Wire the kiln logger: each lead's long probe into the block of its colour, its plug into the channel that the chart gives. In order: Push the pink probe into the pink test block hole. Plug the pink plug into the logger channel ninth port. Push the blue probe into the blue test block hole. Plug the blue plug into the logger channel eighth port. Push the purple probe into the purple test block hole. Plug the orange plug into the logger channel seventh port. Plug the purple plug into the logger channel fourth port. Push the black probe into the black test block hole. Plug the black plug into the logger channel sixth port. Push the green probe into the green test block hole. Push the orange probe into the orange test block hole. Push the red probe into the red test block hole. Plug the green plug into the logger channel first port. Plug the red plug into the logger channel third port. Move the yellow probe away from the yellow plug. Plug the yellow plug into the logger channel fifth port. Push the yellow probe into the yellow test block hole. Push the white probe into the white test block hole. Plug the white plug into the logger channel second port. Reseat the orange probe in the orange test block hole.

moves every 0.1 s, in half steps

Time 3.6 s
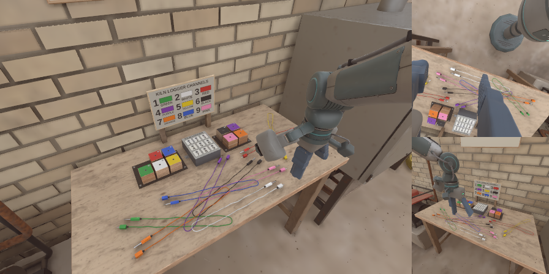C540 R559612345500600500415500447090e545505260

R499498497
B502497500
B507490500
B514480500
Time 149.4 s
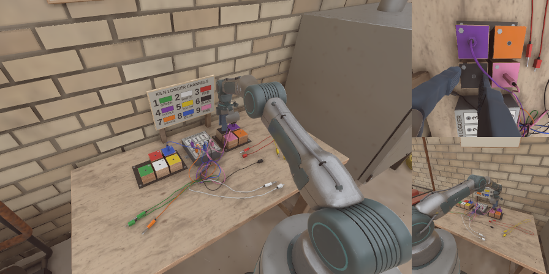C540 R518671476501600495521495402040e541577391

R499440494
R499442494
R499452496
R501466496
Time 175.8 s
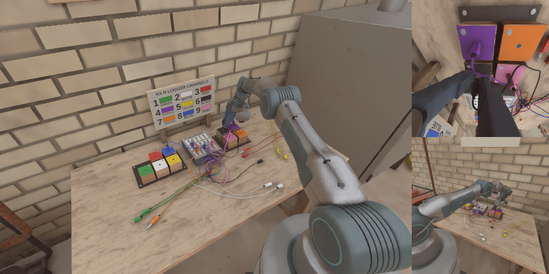C540 R519670479462592488522496402017e555583395

R501496496502500498500
R499490496503500484500
R495486495507500469500
R491480494509498459500
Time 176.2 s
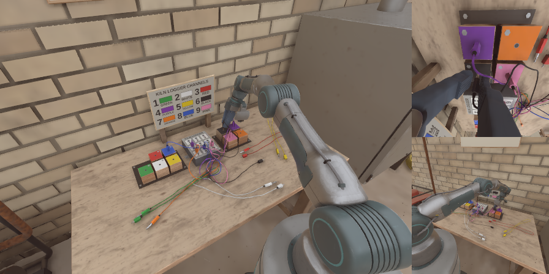C540 R519669479468594489521496402017e552580394

R493480494509498459500
R495482495509498461500
R496486493508498467500
R497488493505498481500
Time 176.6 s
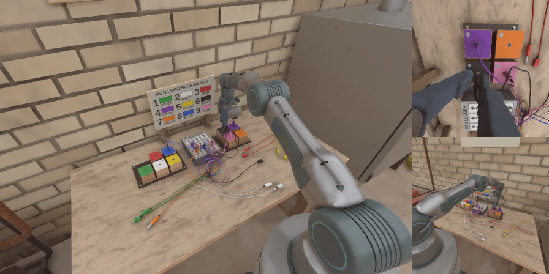C540 R518666478497600495521496402017e543577391

R499492496502500492500
hold
R499496496500500500483
R499496496
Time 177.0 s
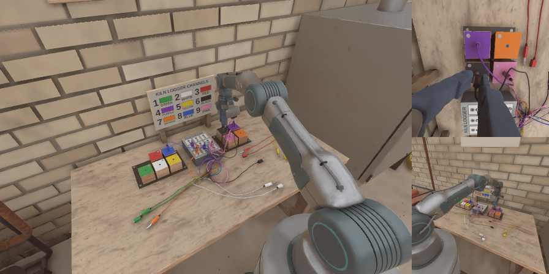C540 R518665478501600496521496402017e541577391

hold
hold
hold
hold
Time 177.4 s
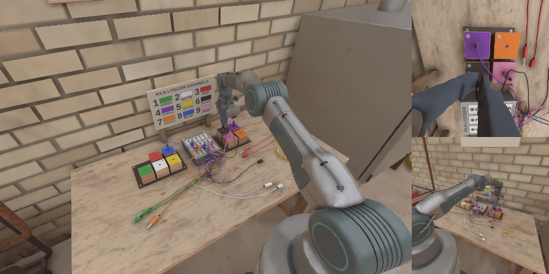C540 R518665478501600496521496402008e541577391

R497502495
R497510495502500500500
R498520493
R498532491
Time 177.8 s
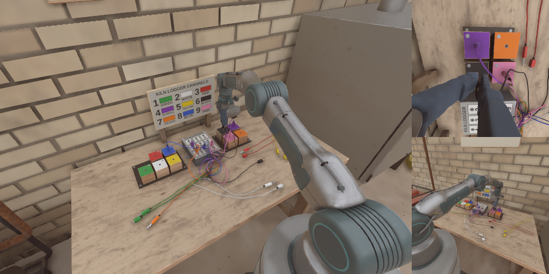C540 R518665478501600496521496402007e541577391

R498542491
R498554489
R499564487
R499572487
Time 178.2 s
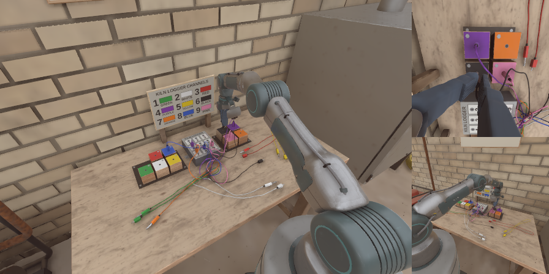C540 R518665478499600498521498402007e542577391

R499578487
hold
hold
hold
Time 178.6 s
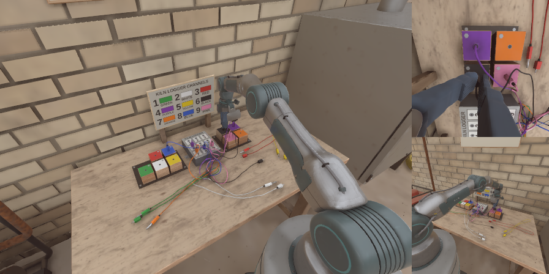C540 R519670478499600498521498402007e542578392

R498498498500500500500
hold
hold
hold
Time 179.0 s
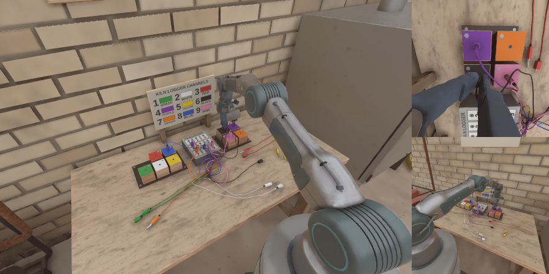C540 R518670478500600497521497402007e542578392

hold
R499498498502500500512
hold
hold
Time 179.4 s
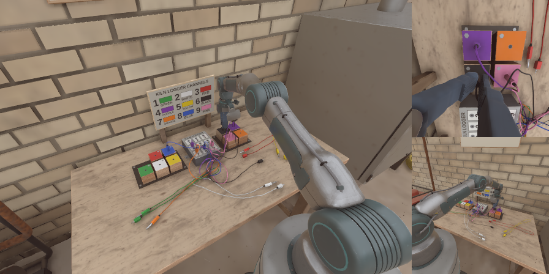C540 R518670478500600497521497402010e542577391

hold
R498496498
R499492496
R499484494
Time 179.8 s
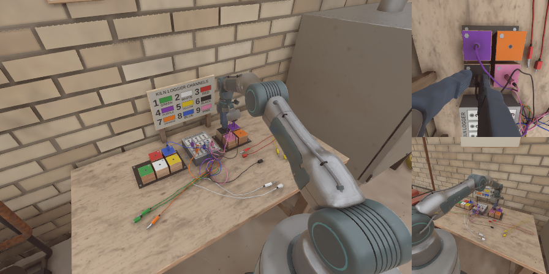C540 R518669478500600497521498402019e542577391

R500468492
R500450490
R503430488
R507416485501500496500
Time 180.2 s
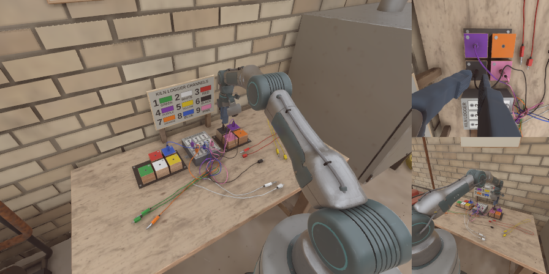C540 R519659477500600498521498402019e542570389

R526424469500506484500
R543446448499512467522
R557476433500514453500
R565498425500514447500
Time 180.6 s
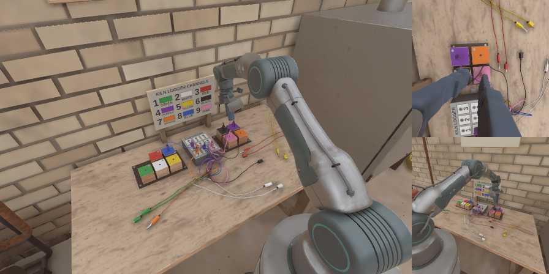C540 R528650467523597497512494401033e540556383

R570516423502512443500
R571524422503508442500
R572534421502502440500
R569538421504498440500
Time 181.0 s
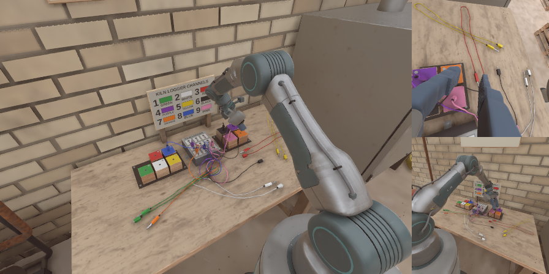C540 R543655451559581498505493400041e535551378

R570546421504492442500
R569548424505486444500
R566554427504480448500
R560556432503478453500
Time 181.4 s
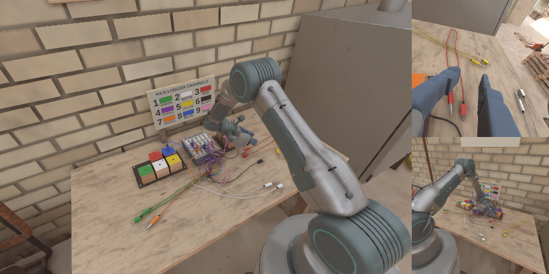C540 R556666437584553508514493401041e528555378

R548554442502476463500
R539548454500480471500
R525538469499486483500
R515530481498494493500
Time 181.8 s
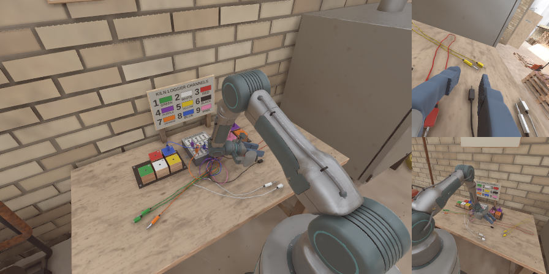C540 R563675429591538520525490404041e523564380

R507518489499498498500
R505510494
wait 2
R499498498
hold
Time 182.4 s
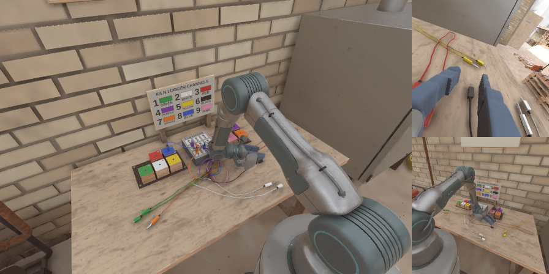C540 R564678428591538520525490404041e523566380

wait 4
R503498501
hold
hold
hold
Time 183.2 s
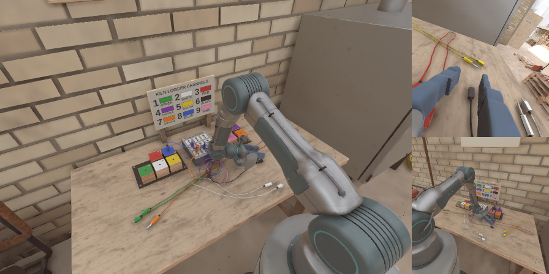C540 R564678428591538519525490404041e523567381

R501500497500496500480
R502502499500492500500
R504506499500486500500
R504510500502480499500
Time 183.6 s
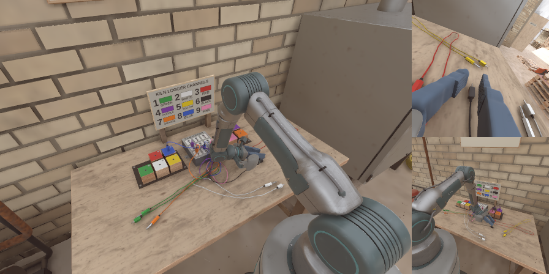C540 R564679429589538526532490406021e523566380

R504518500502478499500
R504524500500480500500
R503528501500488500500
R502528499
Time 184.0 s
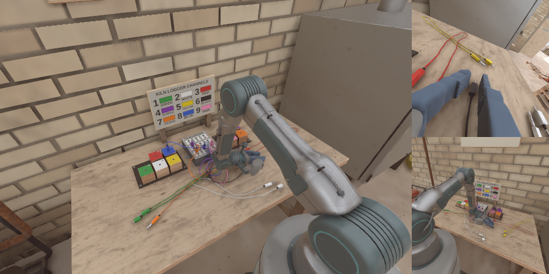C540 R565684429586537536542490410021e522569381

R499522498500498500500
R501512497500500500495
R501506497500500500500
R501504497
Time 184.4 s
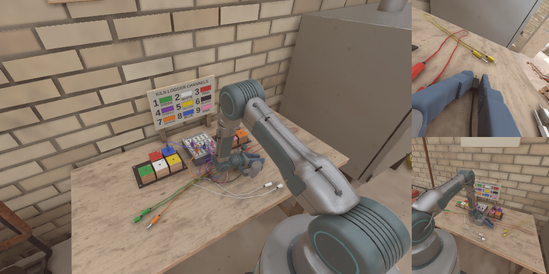C540 R565687429586537536543490410016e521572382

hold
R501504497
R501502497498500501484
hold
hold
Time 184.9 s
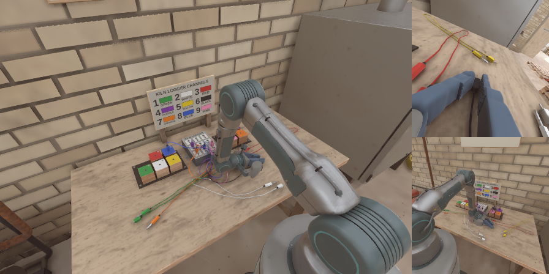C540 R565687429586537536543490410013e521572382

hold
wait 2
R500498496
R500492496
R497480497
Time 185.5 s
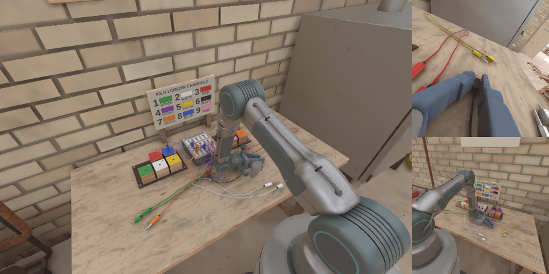C540 R565687429586537536543489410012e521572382

R492466501501502502500
R480454504498510505500
R468448507495516509500
R456444511491522514500
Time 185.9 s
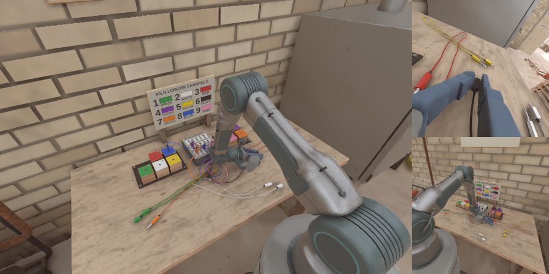C540 R561679430586541531538489408012e522564379

R447444514487526520500
R441448518483526528500
R439452516481524532500
R436456518480520538500
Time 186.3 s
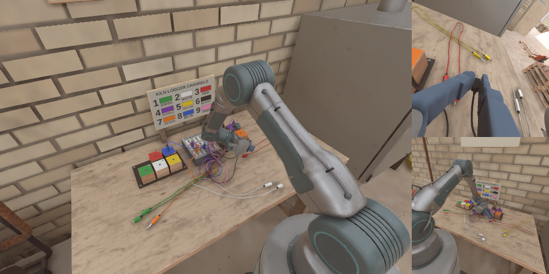C540 R549669434581558510523484404012e524556376

R434460520480518542500
R432462521479514548500
R432464522478510550500
R430466522481506554500
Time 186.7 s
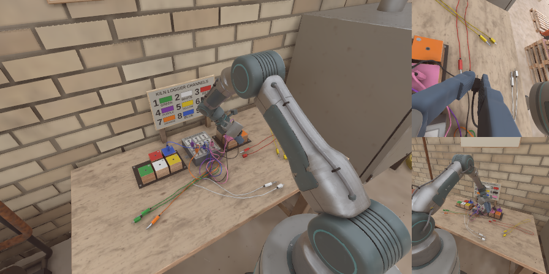C540 R537662437562578494520477405012e529550375

R429470523481502556500
R428472526483498559500
R429474527484496559500
R429476527489492559500
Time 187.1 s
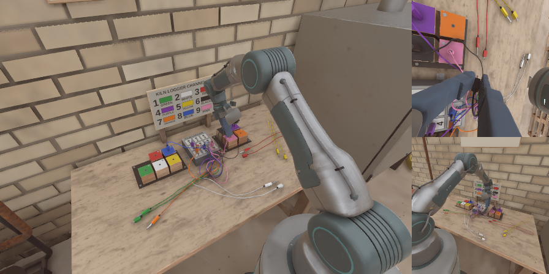C540 R522656443528594482530474408012e535549377

R427478527492490558500
R430482528494488557500
R436488528497488555500
R445498527501490548500
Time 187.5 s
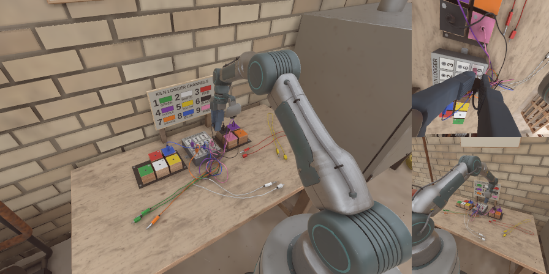C540 R505652450487596477547486413012e540552381

R451504525503492540500
R464512523501494526500
R472520518502496513500
R484516511
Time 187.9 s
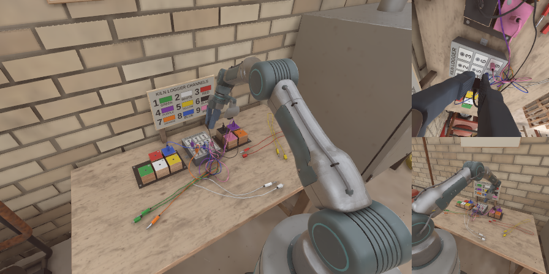C540 R497654456469592477554497416012e542559385

R493508503
hold
hold
hold
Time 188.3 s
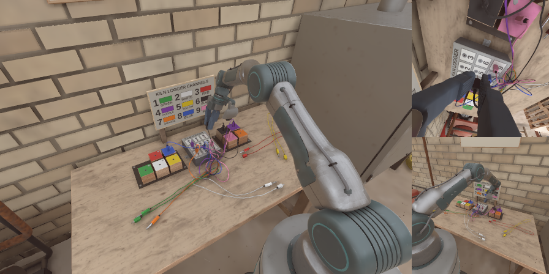C540 R496655457468592478553498416012e541560386

hold
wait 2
R500510496497500498500
R500522496495500497500
R499536497
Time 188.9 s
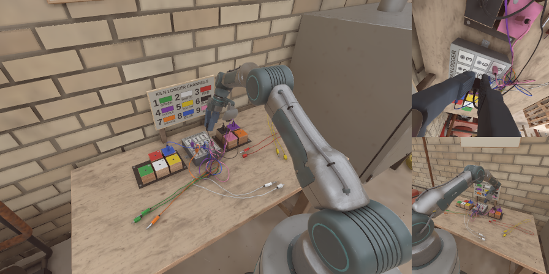C540 R496659457470592475553495416012e541563387

R499540497
R500540496
R500538496
R499530497
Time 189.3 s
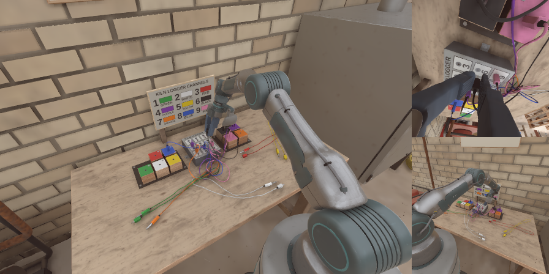C540 R496667457470592475553495416012e540568388

R499524497
R499518497
R500514496
R500512496
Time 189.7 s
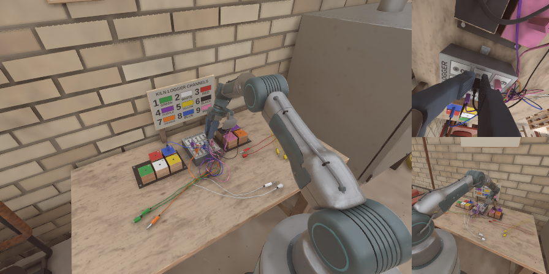C540 R496672457470592475553495416012e540571389

R500510496
R502508497
R502506497
hold
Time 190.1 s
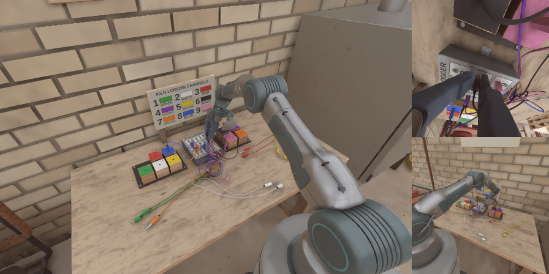C540 R496673457469592475553495416012e540572390

hold
R504506498509500486500
R507512497516500475500
R508516495515498476500
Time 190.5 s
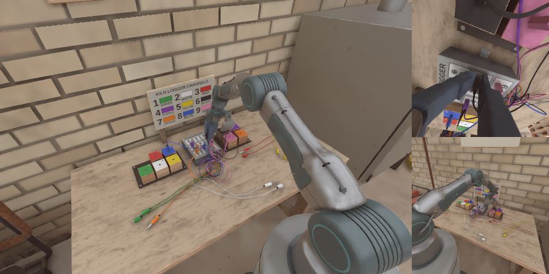C540 R496674457478596482553496415013e538569388

R508522495
R509528494
R507528493
R508524491
